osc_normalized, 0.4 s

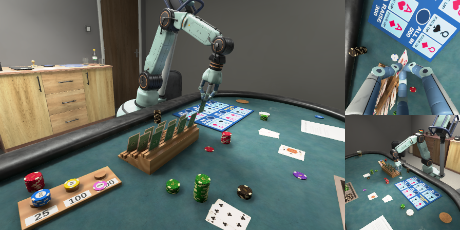R 397 -61 918, -21 1 -98, 97 -6 -21, 1, tips 0 -8 147, 7 5 146, -7 5 146. Base. Camera 774 -858 1148, -55 76 -35, 80 60 5

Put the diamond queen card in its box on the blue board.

[0.162, 0.333, -0.269, 0.008, 0.122, -0.031, 1.00, 0.000, 0.000, 0.000, 0.000, 0.000, 0.000, 0.000, 0.000, 0.000, 0.000, 0.000, 0.000]
